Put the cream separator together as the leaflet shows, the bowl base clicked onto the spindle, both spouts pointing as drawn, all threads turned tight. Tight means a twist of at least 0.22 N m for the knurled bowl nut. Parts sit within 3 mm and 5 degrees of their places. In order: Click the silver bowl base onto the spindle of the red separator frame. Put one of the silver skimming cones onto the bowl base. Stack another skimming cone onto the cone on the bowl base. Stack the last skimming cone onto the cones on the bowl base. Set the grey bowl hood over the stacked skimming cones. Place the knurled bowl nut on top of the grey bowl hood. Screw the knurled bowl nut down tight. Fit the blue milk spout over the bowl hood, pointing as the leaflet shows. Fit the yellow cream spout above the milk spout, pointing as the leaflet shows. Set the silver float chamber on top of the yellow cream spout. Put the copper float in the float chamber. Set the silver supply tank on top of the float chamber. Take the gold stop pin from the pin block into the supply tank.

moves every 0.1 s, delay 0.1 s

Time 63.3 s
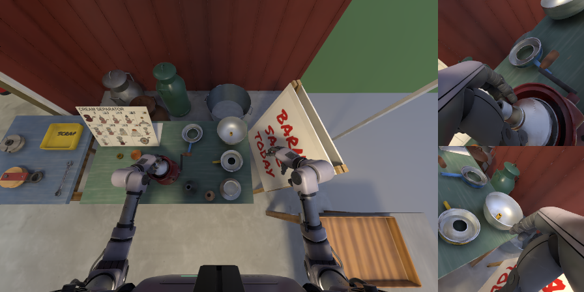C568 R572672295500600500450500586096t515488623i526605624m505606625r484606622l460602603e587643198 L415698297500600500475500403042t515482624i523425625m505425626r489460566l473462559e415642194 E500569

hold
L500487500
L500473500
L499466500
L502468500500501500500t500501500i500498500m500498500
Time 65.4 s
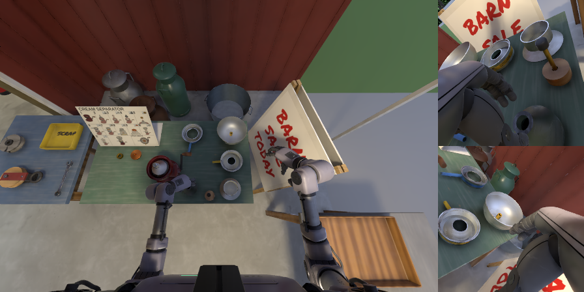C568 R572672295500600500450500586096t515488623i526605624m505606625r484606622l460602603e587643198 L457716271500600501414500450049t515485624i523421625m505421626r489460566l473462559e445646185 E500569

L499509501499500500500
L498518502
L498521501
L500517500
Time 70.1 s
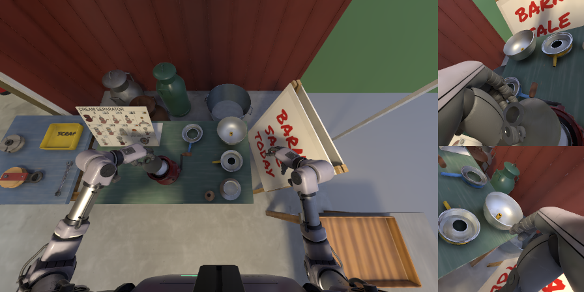C568 R572672295500600500450500586096t515488623i526605624m505606625r484606622l460602603e587643198 L415669297501600499427500431029t514476624i522431625m505432626r488457556l472460551e387625202 E500569

L501533500
L501513499500499501500
hold
hold
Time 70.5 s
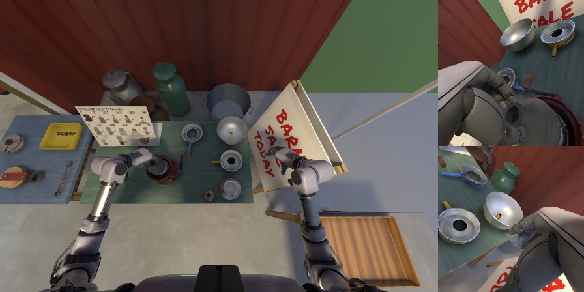C568 R572672295500600500450500586096t515488623i526605624m505606625r484606622l460602603e587643198 L415683298500600499429500429029t514476624i522431625m505432626r488457556l472460551e397633202 E500569

L499503499501500500500
L497507499502500500500
L497511499502500500500
L499514500
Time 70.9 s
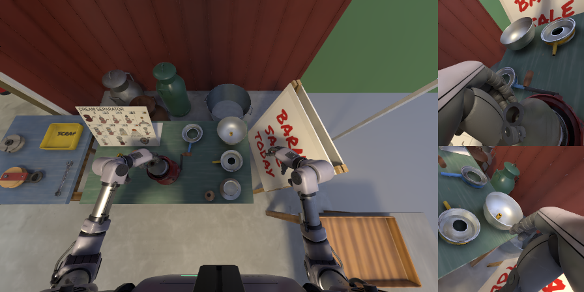C568 R572672295500600500450500586096t515488623i526605624m505606625r484606622l460602603e587643198 L414685297500600501429500429029t514476624i522431625m505432626r488457556l472460551e397633201 E500569

L500520500
L500525500
L500517500
hold
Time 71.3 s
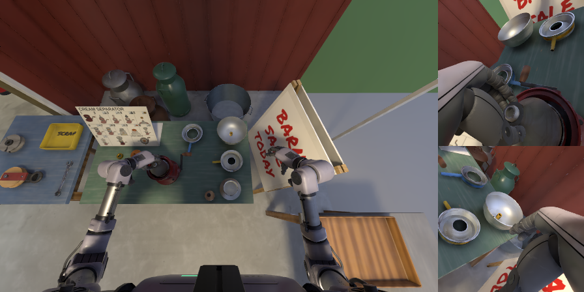C568 R572672295500600500450500586096t515488623i526605624m505606625r484606622l460602603e587643198 L414693297500600501429501429029t515476624i523430625m505432626r488457556l472460551e401636201 E500569

L499500500
hold
L499501500t502484496i499507498m500509497
Lt501495499i500502500m500503499
Lt500501500i500499500m500499500
hold
L500501500t500501500i500499500m500499500
Lt500501500m500499500
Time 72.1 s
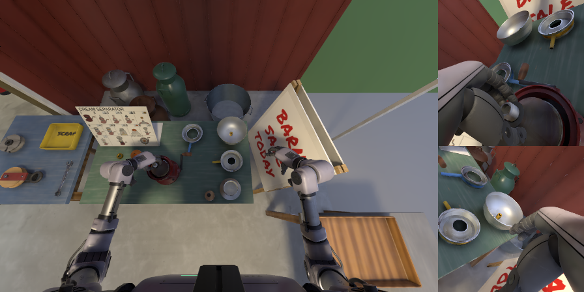C568 R572672295500600500450500586096t515488623i526605624m505606625r484606622l460602603e587643198 L414695298500600502429501429033t515478624i523428625m505431626r488457556l472460551e402636202 E500569

Lt500503500i500497500m500497500
Lt500506500i501493500m500492500r500501503l500501502
Li501492500r500501505l500501504
Li500496500r500501505l500501504
Lt500501500i500500501r500501506l500501505
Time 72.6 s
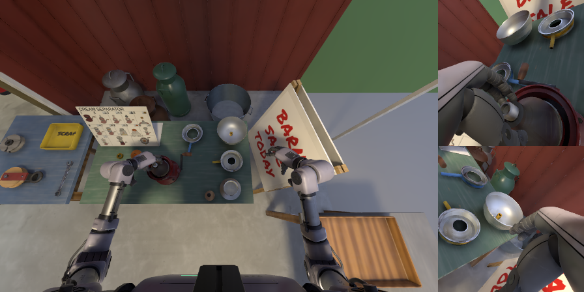C568 R572672295500600500450500586096t515488623i526605624m505606625r484606622l460602603e587643198 L414695297500600502429501429044t515483624i523422625m505424626r488458558l472461552e403636202 E500569

Li500502500r500501505l500501504
Lm500500499r500501504l500501504
hold
Lr500501501
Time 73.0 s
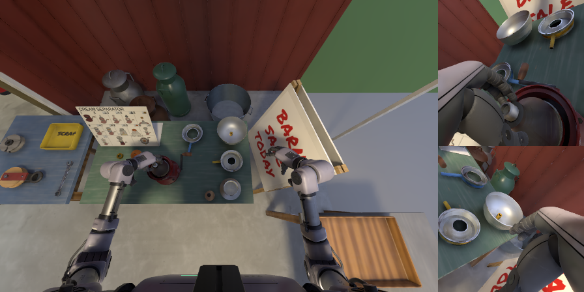C568 R572672295500600500450500586096t515488623i526605624m505606625r484606622l460602603e587643198 L414695297500600502429501429046t515484624i523423625m505423625r489459565l473462558e403636202 E500569

hold
Lr500500501
L500497500
L500479500
L497462500500499500500t500502500i500498500m500498500
L486460498500494500500i500497500
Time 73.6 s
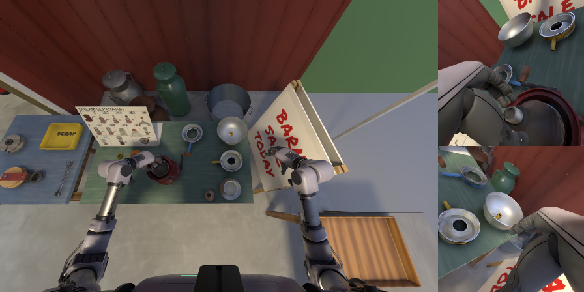C568 R572672295500600500450500586096t515488623i526605624m505606625r484606622l460602603e587643198 L414689298500600502430501429046t515484624i523423625m505423625r489460566l473462559e401635201 E500569

L475471496500488500500m500498500
L464488494500485499500
L458503493500485499500
L458518494500485500500
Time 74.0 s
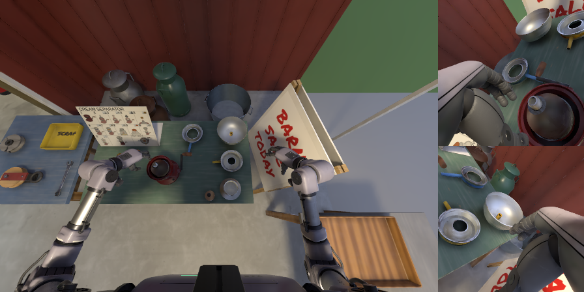C568 R572672295500600500450500586096t515488623i526605624m505606625r484606622l460602603e587643198 L403680296500600502442501418050t515485624i523420625m505421625r489460566l473462559e386623197 E500569

L463529494500484500500
L468538495500484500500
L469543495500484500500
L472545496500485500500
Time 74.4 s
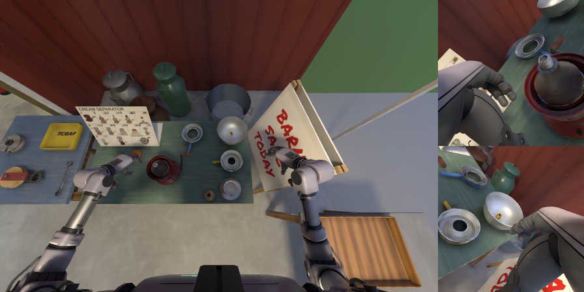C568 R572672295500600500450500586096t515488623i526605624m505606625r484606622l460602603e587643198 L388692293500600501462501408050t515485624i523420625m505420625r489460566l473462559e383620194 E500569

L473548496500485500500
L474550496500484501500
L477547497500485501500
L487530498500491501500
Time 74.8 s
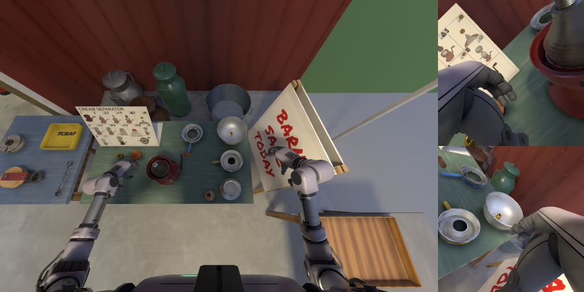C568 R572672295500600500450500586096t515488623i526605624m505606625r484606622l460602603e587643198 L376711292500600501483501401050t515485624i523420625m505420625r489460566l473462559e392629197 E500569

L495513499
hold
hold
hold
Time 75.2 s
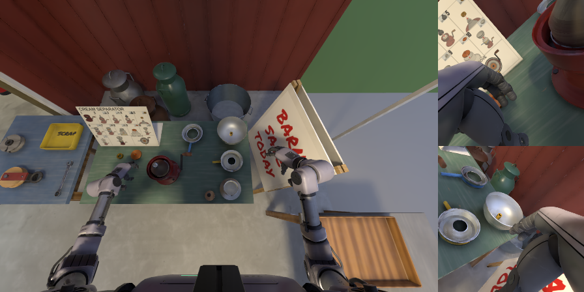C568 R572672295500600500450500586096t515488623i526605624m505606625r484606622l460602603e587643198 L374717291500600501488501401050t515485624i523420625m505420625r489460566l473462559e396632200 E500569

hold
hold
L501500501
hold
hold
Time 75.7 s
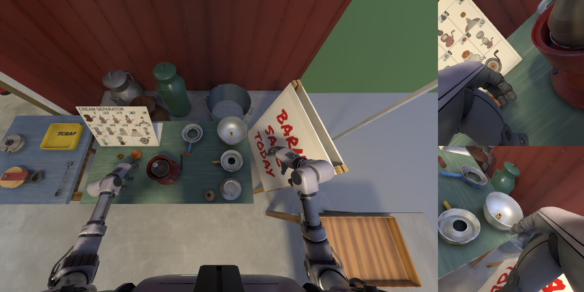C568 R572672295500600500450500586096t515488623i526605624m505606625r484606622l460602603e587643198 L374717291500600501488501401050t515485624i523420625m505420625r489460566l473462559e396632200 E500569

hold
B501501500
B505506500
B514515500
B524526500
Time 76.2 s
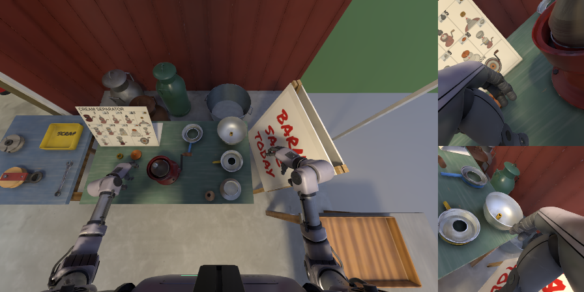C569 R573671295500600500450500586096t515488623i526605624m505606625r484606622l460602603e587643197 L374717291500600501488501401050t515485624i523420625m505420625r489460566l473462559e397632199 E500569

B533535500
B539541500
B542545500
B543546500
